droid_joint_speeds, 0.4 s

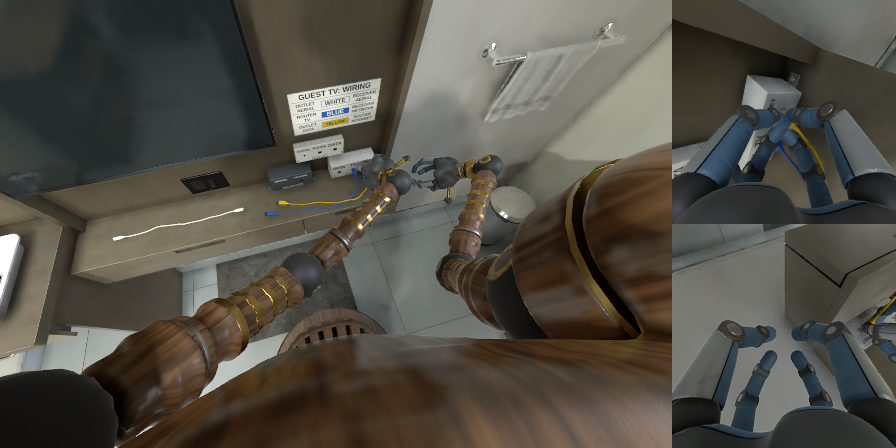R joints 55 18 -13 77 49 -88 -76, 650 -532 1, 54 46 -70, 59 39 71, 38, tips 0 -29 179, 29 0 179, 0 29 179, -29 0 179. L joints -47 35 -13 55 -38 -67 134, 711 -322 49, 76 2 -65, -26 -91 -33, 7, tips 0 18 176, 5 4 169, 0 -8 172, -14 -8 175. Torso joints 376. Base. Camera 96 -21 870, 44 -11 -89, -26 -97 0

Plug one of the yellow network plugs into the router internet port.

[0.00, 0.00, 0.00, 0.00, 0.00, 0.00, 0.00, 0.81, 0.000, 0.000, 0.000, 0.000, 0.000, 0.000, 0.000, 0.000, 0.000, 0.000, 0.000, 0.000, -0.03, 0.05, -0.01, -0.12, -0.08, -0.02, 0.13, 1.00, 0.000, 0.000, 0.000, 0.000, 0.000, 0.000, 0.000, 0.000, 0.000, 0.000, 0.000, 0.000, 0.000, 0.000, 0.000, 0.000]
